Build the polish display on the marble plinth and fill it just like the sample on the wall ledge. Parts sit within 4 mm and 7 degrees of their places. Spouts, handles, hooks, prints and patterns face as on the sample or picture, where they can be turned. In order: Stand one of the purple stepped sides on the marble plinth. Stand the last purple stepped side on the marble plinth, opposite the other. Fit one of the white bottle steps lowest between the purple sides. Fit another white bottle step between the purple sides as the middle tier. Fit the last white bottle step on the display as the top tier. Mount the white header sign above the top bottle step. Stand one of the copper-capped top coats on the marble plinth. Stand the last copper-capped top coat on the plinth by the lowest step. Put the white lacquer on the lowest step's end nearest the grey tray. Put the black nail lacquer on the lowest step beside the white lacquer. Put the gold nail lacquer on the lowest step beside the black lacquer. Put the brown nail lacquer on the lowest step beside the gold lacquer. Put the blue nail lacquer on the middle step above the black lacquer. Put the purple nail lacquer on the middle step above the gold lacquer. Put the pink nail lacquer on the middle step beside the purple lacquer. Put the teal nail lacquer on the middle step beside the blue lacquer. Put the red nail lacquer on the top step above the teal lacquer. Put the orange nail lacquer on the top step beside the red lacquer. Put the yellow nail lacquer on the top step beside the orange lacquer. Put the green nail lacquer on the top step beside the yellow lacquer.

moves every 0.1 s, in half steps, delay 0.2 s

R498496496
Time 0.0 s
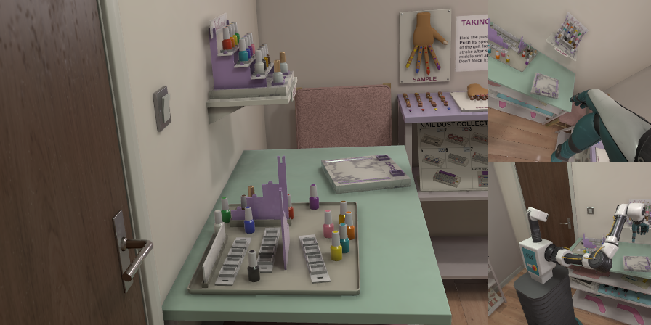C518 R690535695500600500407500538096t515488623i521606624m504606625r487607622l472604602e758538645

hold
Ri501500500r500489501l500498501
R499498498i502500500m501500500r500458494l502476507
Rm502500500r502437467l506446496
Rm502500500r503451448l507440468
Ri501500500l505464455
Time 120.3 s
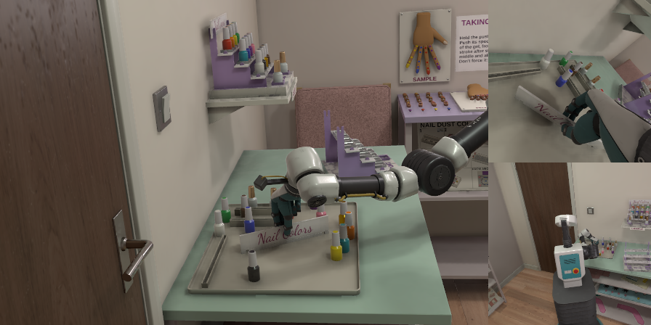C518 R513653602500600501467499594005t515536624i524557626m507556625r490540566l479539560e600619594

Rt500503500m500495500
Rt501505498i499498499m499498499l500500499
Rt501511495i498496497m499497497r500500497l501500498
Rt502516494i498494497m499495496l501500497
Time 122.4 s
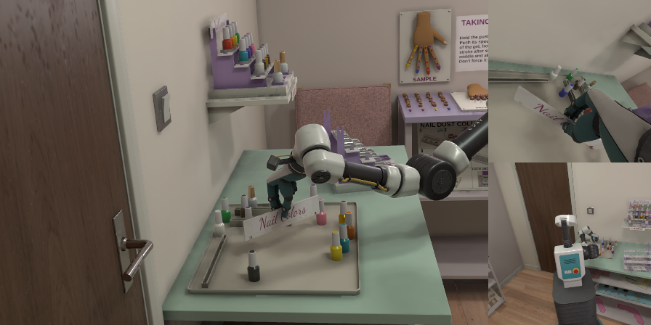C518 R512639602497600500434498575000t515539624i524553625m506554625r490543556l478542551e602625596

R508478498501460502500
R509480500501460502500
R512480501501460502500
R512480501501458502500
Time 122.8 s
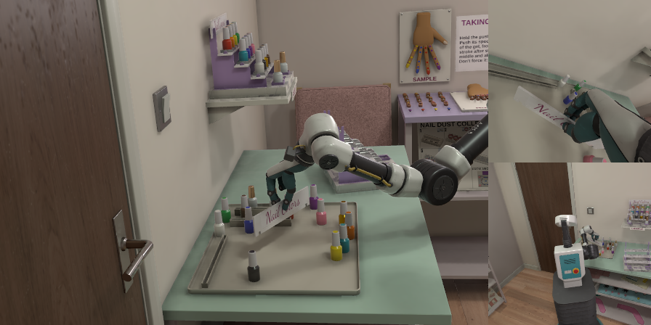C518 R513636602496600500418497557000t515539624i524553625m506554625r490543556l478542551e604629599

R513482500502458499500
R513482500502458499500
R514482501502460499500
R514482501501460502500
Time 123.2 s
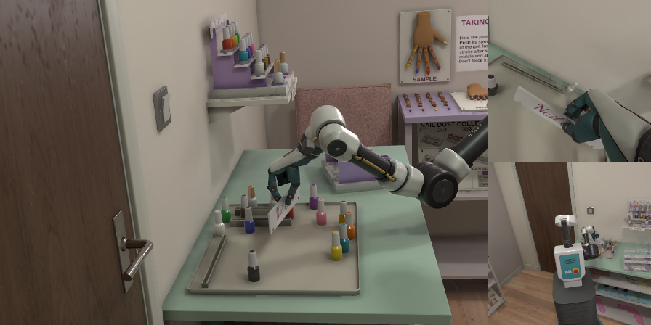C518 R514633602496600500405496531000t514539624i524553625m506554625r490543556l478542551e605632604

R514482501501460502500
R516482501500460500500
R516480501502460499500
R516480501502460499500
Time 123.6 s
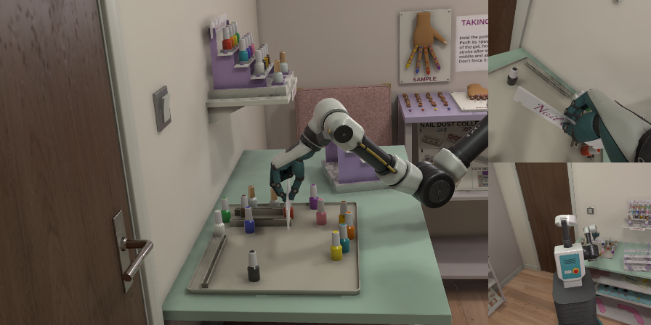C518 R517630603495600500400495504000t514539624i524553625m506554625r490543556l478542551e605633610

R518480500502458499500
R521480500502458499500
R526478502500458500500
R530478502501460497500
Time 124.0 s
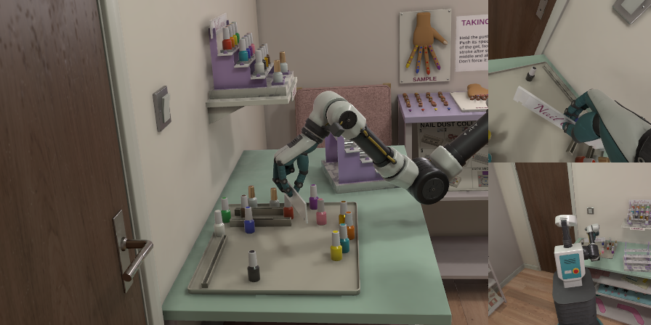C518 R520627603496600500404496473000t514539624i524553625m506554625r490543556l478542551e603632617

R538478503500464496500
R539478502500468496500
R528486501501480497500
R513492500
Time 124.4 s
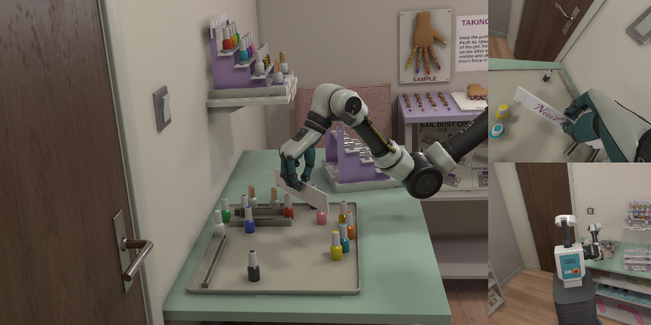C518 R527623604498600499414498449000t514539624i524553625m506554625r490543556l478542551e603631625

R504496498499498498500
hold
hold
hold
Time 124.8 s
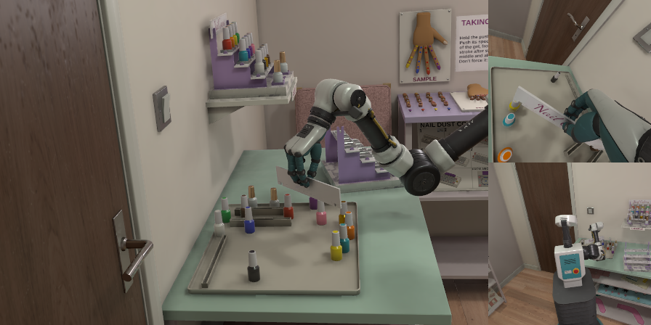C518 R528623604499600499416499446000t514539624i524553625m506554625r490543556l478542551e602631627

Rt501512496m499493497 B501500497
B503501487
B507503472
B511505456
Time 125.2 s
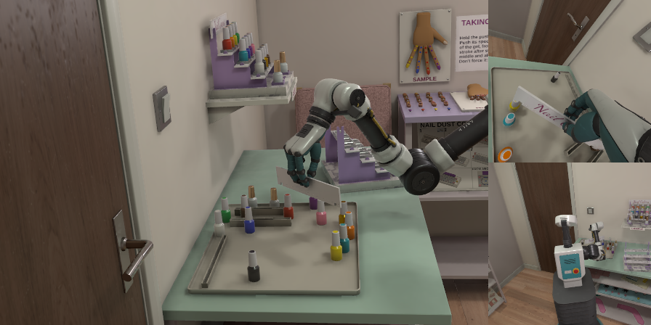C518 R528623606499600499415499447000t514539624i523553625m506553625r490543556l478542551e603631628

B514506443
B517506434
B518506428
B519507425
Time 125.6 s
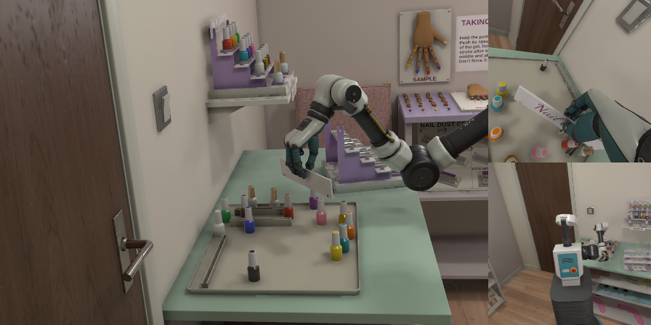C518 R529623627499600499408499461000t514539624i523553625m506553625r490543556l478542551e606631637

B519507424
B518506428
B516506434
B514505444
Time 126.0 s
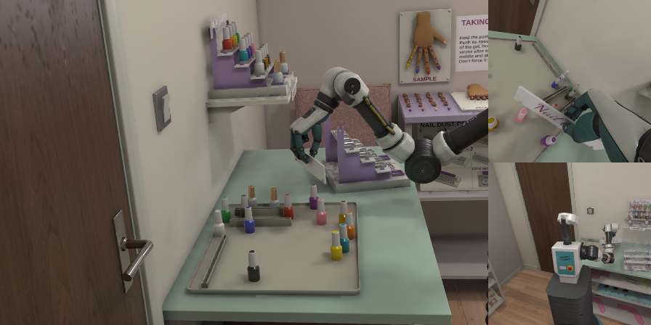C518 R536623656499600500402499481000t514539624i523553625m506553625r490543556l478542551e614631650

B511504458
B507503472
B503502487
hold
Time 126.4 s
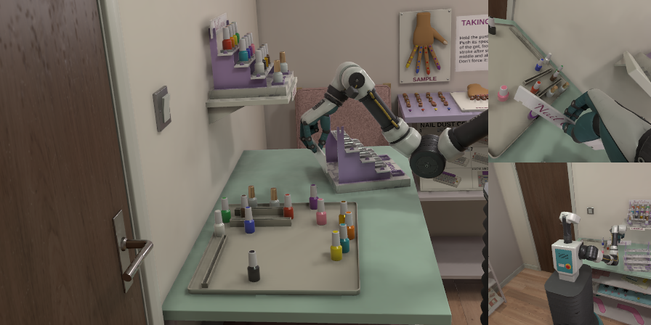C518 R543623673499600499400499494000t514539624i523553625m506553625r490543556l478542551e619631657

hold
hold
hold
R505480513
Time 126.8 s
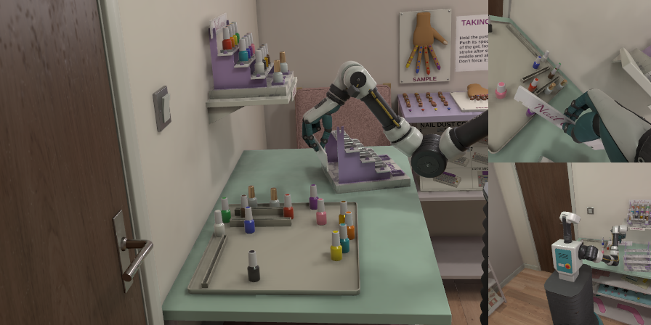C518 R544623673499600500400499495000t514539624i523553625m506553625r490543556l478542551e620631657

R511460533
R518438556501500502500
R525430568
R531426576502500504500
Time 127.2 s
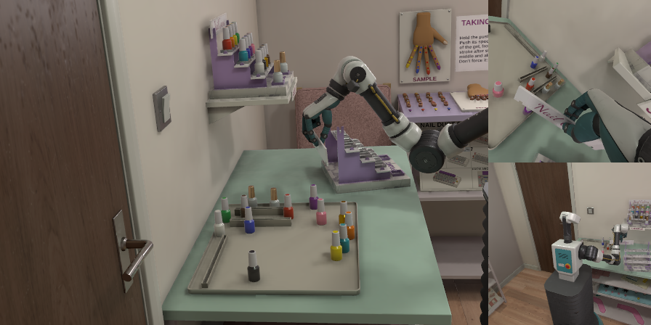C518 R545617679499600500400499494000t514539624i523553625m506553625r490543556l478542551e620626662

R536426581
R542432584500500504500
R545440585
R545456580502500504500
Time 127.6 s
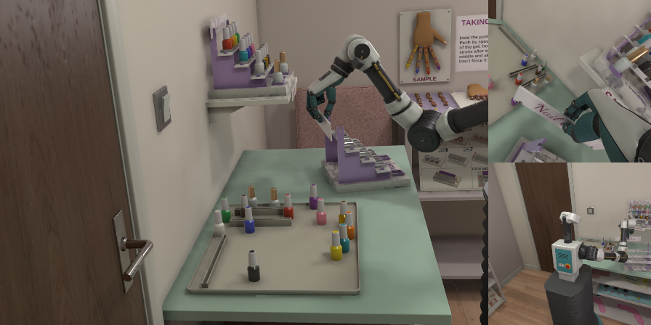C518 R551603695497600500400497494000t514539624i523553625m506553625r490543556l478542551e624615676

R541472573503500505500
R532496553
R522510534502500504500
R511514512
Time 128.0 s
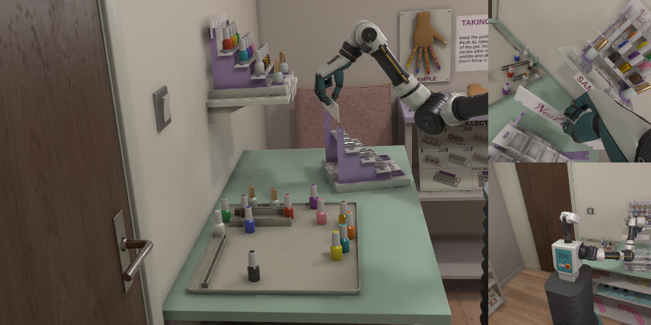C518 R559599711494600501400494494000t514539624i523553625m506553625r490543556l478542551e634608686

R505508502
R501502497
hold
hold
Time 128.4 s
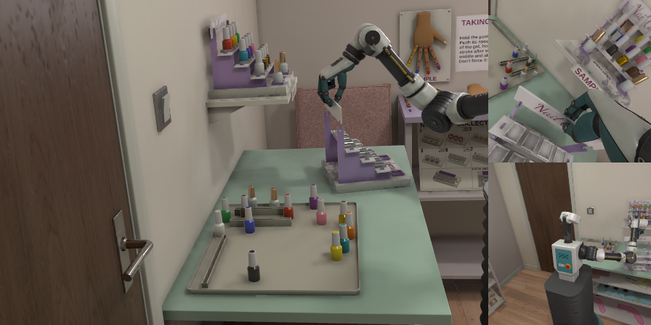C518 R560601712493600502400494494000t514539624i523553625m506553625r490543556l478542551e638609688

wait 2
R503498496
R504502495501502502500
R503504494503502501500
R503502496
R500504496
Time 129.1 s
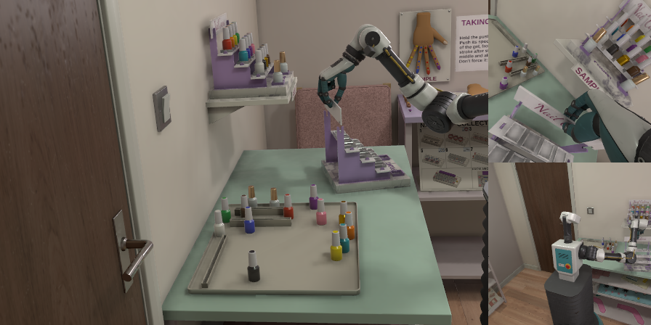C518 R560602712493600502400493495000t514539624i523553625m506553625r490543556l478542551e639610688

R503506496502500499500
R503508496
R504506498
R501506497
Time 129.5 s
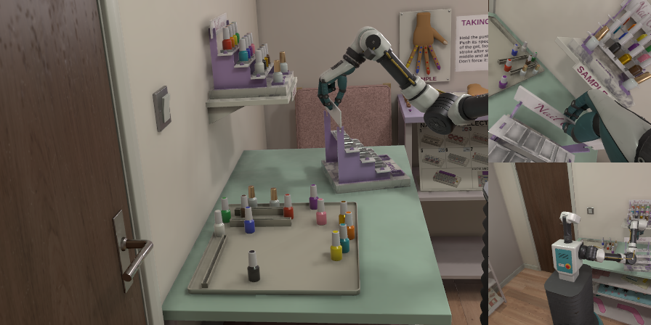C518 R560604712494600503400494495000t514539624i523553625m506553625r490543556l478542551e640611688

R501508497498500501500t500512496m500493496
R502510499496500502500
R502508499496500500500
R502502499
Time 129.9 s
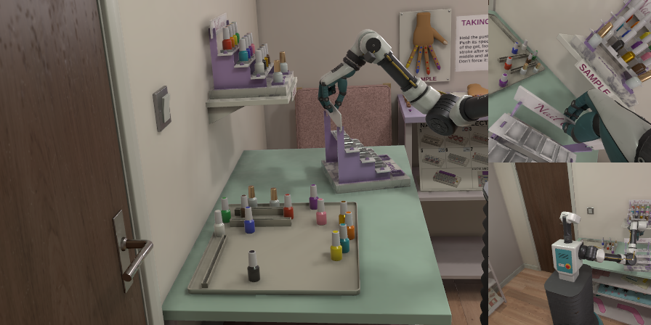C518 R560606712493600503400493495000t514539624i523553625m506553625r490543556l478542551e642611689

hold
hold
hold
hold
hold
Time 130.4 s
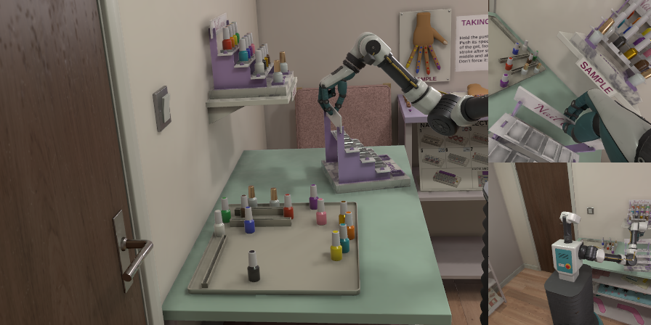C518 R560607712493600501400493495000t514539624i523553625m506553625r490543556l478542551e642612689

R503498496502500499500
R502498495504500498500
R502502495505500497500
R502502495504500500500
R503502496
R502500499
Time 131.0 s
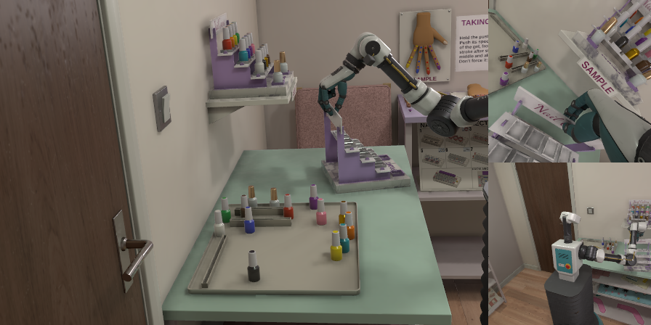C518 R560608712495600503400495495000t514539624i523553625m506553625r490543556l478542551e642612688

R500502500497500499500
R500504500496500500500
R502506499494500501500
R504504498496500500500
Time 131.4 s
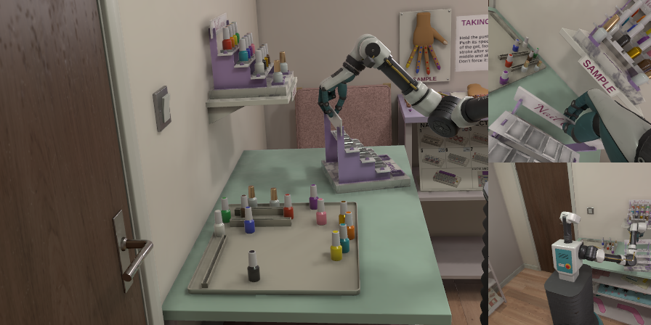C518 R560609712495600502400495495000t514539624i523553625m506553625r490543556l478542551e642613688

R504502498
hold
hold
hold
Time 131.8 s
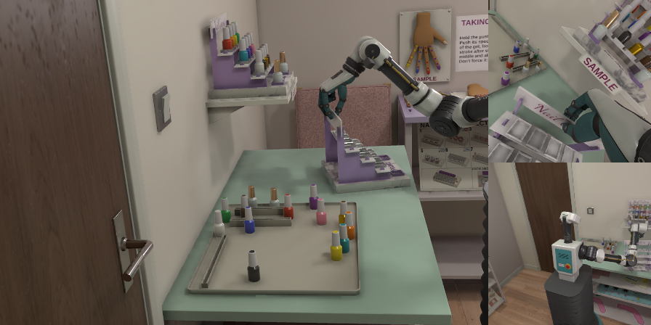C518 R560610712495600500400495495000t514539624i523553625m506553625r490543556l478542551e643613689

hold
Rt500509497i499496498m500496498
Rt500503499i500499499m500499499
Rt500499500i500501500m500501500
Rt500496500i500503500m500503500
Rt500495500i500506500m500506500
Rt501490500i500511500m500511500r500498503l500499501
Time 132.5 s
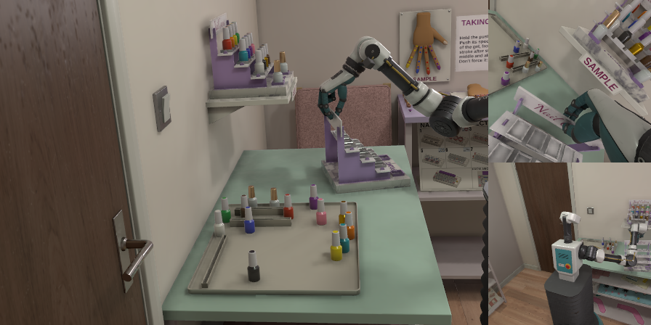C518 R560610712495600500400495495003t514537624i524555625m506555625r490543556l478542551e643613689

Rt501493500r500498507l500498505
Rr500500505l500499504
Rr500500502l501499506
Rr500500502
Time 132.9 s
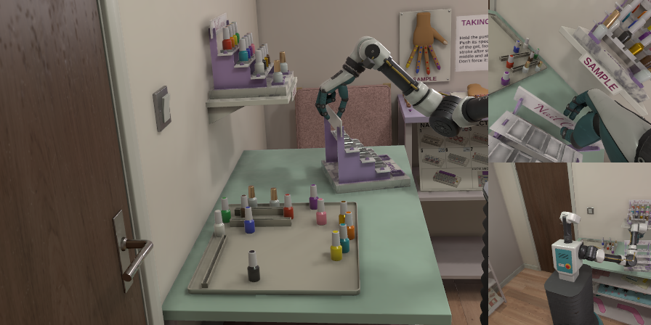C518 R560610712495600500400495495022t515528624i524565625m506566625r490541562l478540555e643613689

R501492497l501499504
R501476497r500500502
R499460494500502500500r500500502
R497448486498504501500
